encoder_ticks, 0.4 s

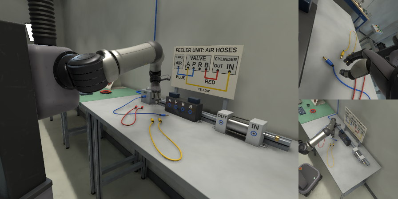R joints 111 21 43 61 125 106 2, 515 -211 78, 3 -6 -100, -92 -39 0, 22, tips 12 22 105, 20 57 106, 6 56 105, -8 34 56. Torso joints 754. Base. Camera -286 -524 319, 88 40 -26, 43 -90 5
3306,2291,2543,2736,3473,3256,2072,22,12,22,105,20,57,106,6,56,105,-8,34,56,754,0,0,2048

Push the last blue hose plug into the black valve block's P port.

3240,2309,2530,2655,3502,3242,2118,21,12,22,105,20,57,106,6,57,105,-8,34,55,754,0,0,2048
